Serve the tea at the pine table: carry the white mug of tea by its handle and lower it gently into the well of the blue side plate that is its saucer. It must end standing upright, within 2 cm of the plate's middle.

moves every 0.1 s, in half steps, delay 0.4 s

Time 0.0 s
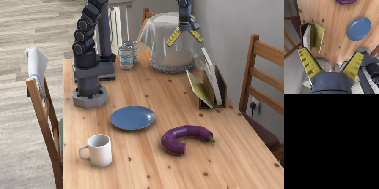C528 R535644624499600500403500477088e494579642

hold
R494502490500502500500
R487508475500508500500
R474514455500514500500
R462520434500518500500
R447526418500524500500
R431532407500528500496
R421534406500530500500
R416532406498530501490
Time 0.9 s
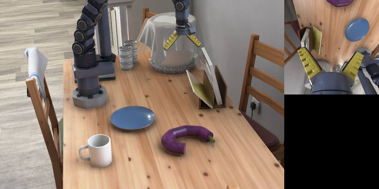C528 R531646617499600500401500485088e492579638

R408534411498532501500
R403536419500532500489
R400536425500532500500
R394538431500532500486
R391540438496532498500
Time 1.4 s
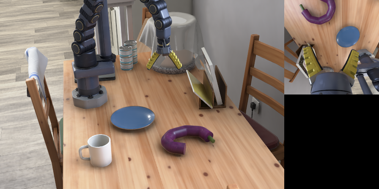C528 R510655592499600500401499512078e481581621

R388542444491532496484
R385542451484534489500
R383544459475536482485
R385546465468536475500
R387550473462536469490
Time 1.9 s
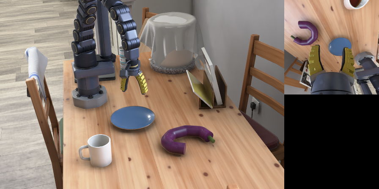C528 R482666573501600499409501542052e463586606

R396552480459534464500
R406552485460532461500
R420550488462530458500
R434552489463528455500e335618522
R452550487467526457500
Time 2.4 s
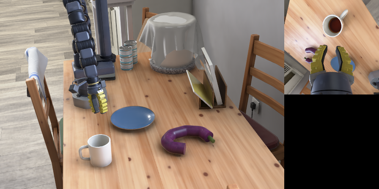C528 R450679563518593469432534565024e435591602

R468544487474522462500
R481534488482516471500
R493526493490510480500e467570523
R500516496495504489500e491534505
R502508499500502496500e500512496
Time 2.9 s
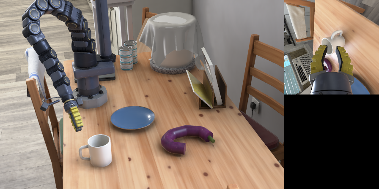C528 R432694559537565434472576559024e393618607

R502504499e502504496
R502502499499500498500e501502497
Re501502497
R501502502500500500500
R500500500
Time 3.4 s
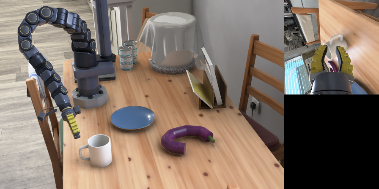C528 R431699558540556427486582555024e383635612

hold
R500500500
R504504495500498500500
R506508487501494497500
R512510478501490494500e509516495
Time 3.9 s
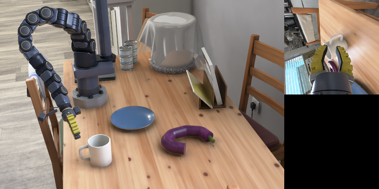C528 R431699557540555427487582555024e384635611

R513518475502484496500e515510479
R516522476504482495500e523500458
R516524476504488495500e530492442
R521520477502494496500e537494442
R519518481
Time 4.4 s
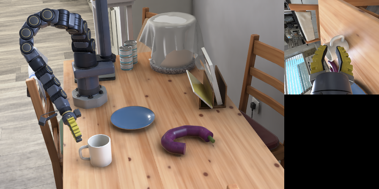C528 R433701554546555430486582555024e384637611

R514514484500500500500
R510510486
R507508489500500500476
hold
hold
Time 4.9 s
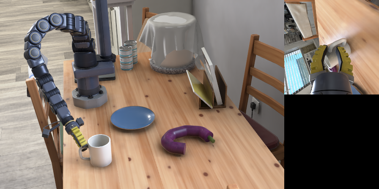C528 R437707548552555435483582555024e393637598

R499502503
R497500502
hold
hold
hold
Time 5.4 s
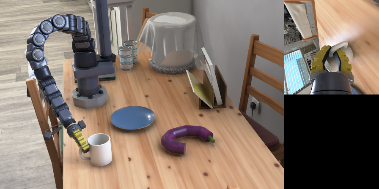C528 R439708546552555435483582555003e396638595

hold
R500498500506500494500
R500496500513500490500
R500492500517500485500
R501486502519500481500
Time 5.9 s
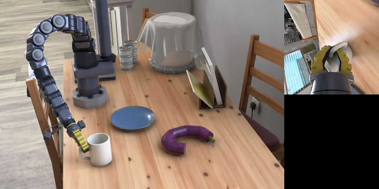C528 R438708546552555435483581556002e395638595

R501478502519502481500
R501472502518502484500
R501466502515502486500
R501460502509502492500
R500462500504500495500
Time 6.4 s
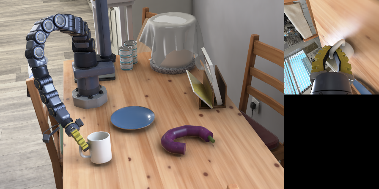C528 R438706546558557442492575566000e397634591

R500470500
R500482500
R500492500
hold
hold
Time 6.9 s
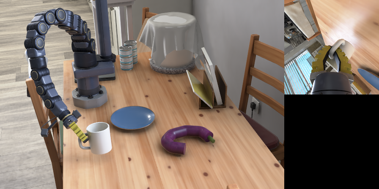C528 R438697546562558447498569572000e399624590

R505498509502496499500
R512498519503488498500
R518498526506482499500
R524498532508478502500
R531498539512472504500
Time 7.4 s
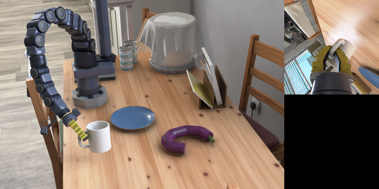C528 R438696546562558447498569572000e399622591

R534498545513468506500
R537500548512468504500
R538500550509468504500
R540498553507466503500
R542498556503466501500
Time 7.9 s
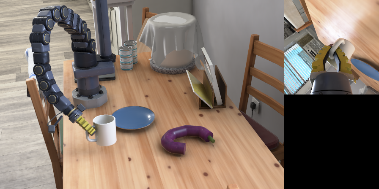C528 R445695555570563465481563575000e405619588

R540498557502466499500e537496499
R540498557502464499500e538496500
R540498557502464499500e545496500
R540498557502464499500e549498503
R540498557500466500500
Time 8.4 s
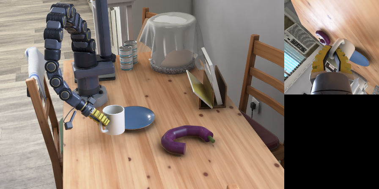C528 R456696569574567492455558568000e418616587

R540498557500466500500
R540498557502466499500
R539500556503464498500
R536510555502464499500
R533518550500468500500
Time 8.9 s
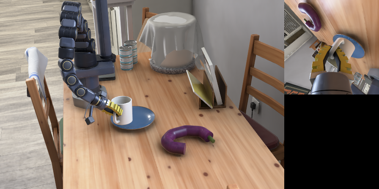C528 R467696585572567516435558549000e430615588

R530518540502472499500
R522518529502476499500
R513516518502484499500
R508512509503492501500
R504506502
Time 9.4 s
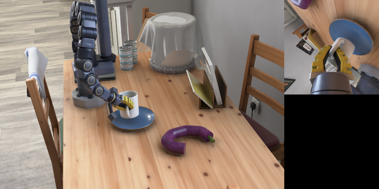C528 R478699600563567539423558526000e447617590

R500502500
hold
hold
R500498500501500502500
R502502499502500503500
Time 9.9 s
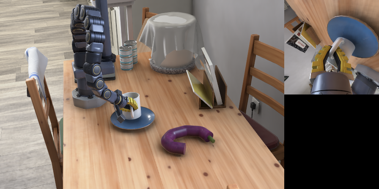C528 R481702603559567546420558518000e453622590

R502506499505500504500
R502508499506500506500
R502506499506500506500
R502504499
R500504500
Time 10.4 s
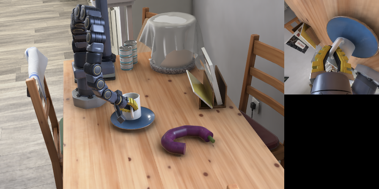C528 R481703603558568546420556518000e454622590

R500504500
R500504500
R500504500
R498504501
R498498501
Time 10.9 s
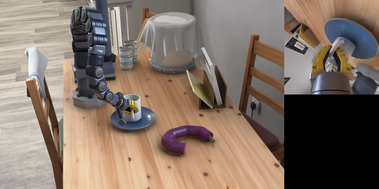C528 R482705603556568547418554520000e455624589

R500496500
hold
hold
hold
hold
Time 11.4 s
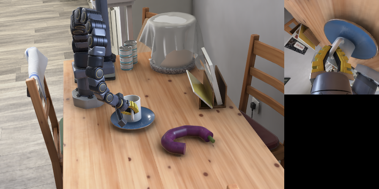C528 R481706603556568548418554520000e455625589

R500502500493500500510
R498502501485498498512
R498502501477496498500
R500502500472496496500
R499500503471496495500
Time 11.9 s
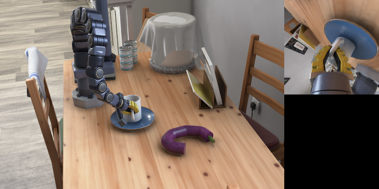C528 R482706603556568547418554519000e455625589

R497498502474496495500
R498496501479498496500
R497496499486498499500
R493490497
R487482494497500499500
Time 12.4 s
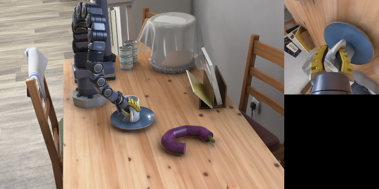C528 R481706603557575532420560503020e455621592

R483478492
R483476492
R479472492
R478468490501500502507
R477458489498500508500
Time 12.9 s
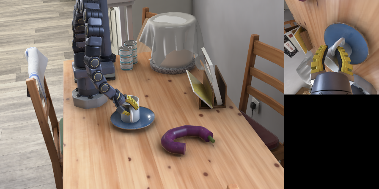C528 R479703603558577526420560497020e452617594

R475448490493500516520e512442542
R478442490489500523500
R483444492488500526500
R487448494490500522500
R493454497495500515500
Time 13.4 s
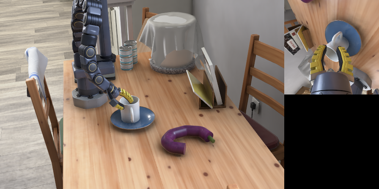C528 R473693600555580525418557496035e451608598

R497464499498500508500
R497476499
R500488500
R500496500500498500500
R500500500
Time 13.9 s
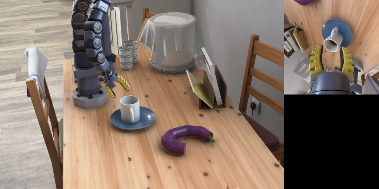C528 R469679598539591517409540493045e460595615

R500500500500500500500
hold
hold
hold
hold
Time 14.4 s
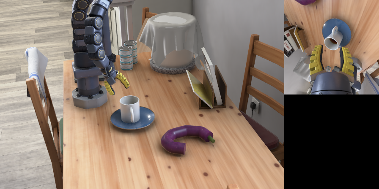C528 R469676598538591517408539492045e461593618

hold
hold
hold
hold
hold
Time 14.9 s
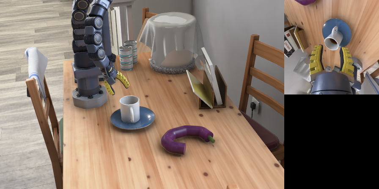C528 R469676598538591517408539492045e461593618

hold
hold
hold
hold
hold
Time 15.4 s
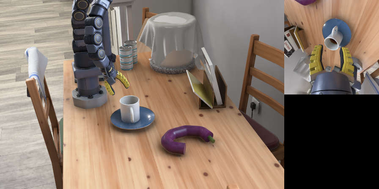C528 R469676598538591517408539492045e461593618

hold
hold
hold
hold
hold
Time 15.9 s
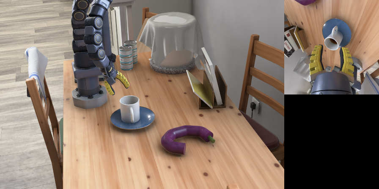C528 R469676598538591517408539492045e461593618

done
